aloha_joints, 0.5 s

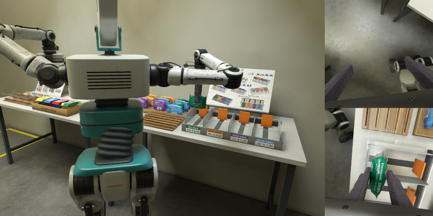R joints 97 108 -79 121 -83 106 -40, 257 -495 205, 1 0 -100, 80 -60 1, 40. L joints -23 125 35 107 123 -87 34, 396 332 291, 0 0 -100, 0 -100 0, 128. Torso joints 359. Base. Camera -916 -37 531, 93 -19 -30, -20 -98 2
[-0.394, 2.190, 0.615, 1.871, 2.151, -1.527, 0.597, 1.00, 1.698, 1.891, -1.384, 2.108, -1.445, 1.848, -0.693, 0.31, 0.359, 0.000, 0.000, 0.000]

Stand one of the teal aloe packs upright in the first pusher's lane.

[-0.394, 2.190, 0.615, 1.871, 2.150, -1.527, 0.597, 1.00, 1.658, 1.910, -1.443, 2.133, -1.484, 1.763, -0.691, 0.30, 0.359, 0.000, 0.000, 0.000]
